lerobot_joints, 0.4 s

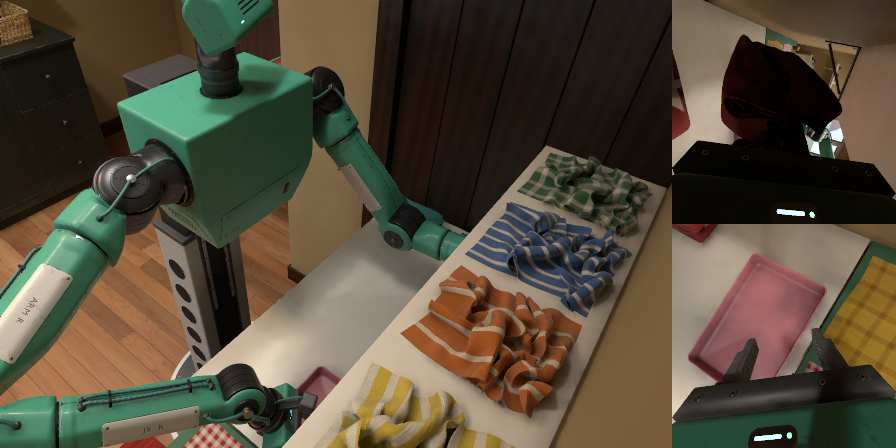R joints 55 69 -85 127 47 -43 29, 490 -241 922, 44 37 -82, 64 -77 -1, 70. L joints 36 9 -2 65 85 -95 9, 687 125 971, 0 -97 -24, -1 -24 97, 7. Torso joints 724. Base. Camera 761 -562 1812, -45 60 -66, 78 62 3
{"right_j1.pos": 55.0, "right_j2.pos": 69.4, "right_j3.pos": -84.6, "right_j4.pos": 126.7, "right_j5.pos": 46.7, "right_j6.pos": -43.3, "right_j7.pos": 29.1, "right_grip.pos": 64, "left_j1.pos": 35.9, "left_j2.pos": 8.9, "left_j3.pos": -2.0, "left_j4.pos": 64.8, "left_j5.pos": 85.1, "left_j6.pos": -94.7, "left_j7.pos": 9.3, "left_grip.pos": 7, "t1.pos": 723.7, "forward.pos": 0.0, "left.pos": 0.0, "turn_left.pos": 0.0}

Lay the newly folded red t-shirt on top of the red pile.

{"right_j1.pos": 55.0, "right_j2.pos": 69.4, "right_j3.pos": -84.6, "right_j4.pos": 126.6, "right_j5.pos": 46.7, "right_j6.pos": -43.3, "right_j7.pos": 29.1, "right_grip.pos": 64, "left_j1.pos": 36.1, "left_j2.pos": 9.4, "left_j3.pos": -1.7, "left_j4.pos": 63.3, "left_j5.pos": 85.4, "left_j6.pos": -95.0, "left_j7.pos": 8.0, "left_grip.pos": 5, "t1.pos": 723.7, "forward.pos": 0.2, "left.pos": 0.0, "turn_left.pos": 0.0}
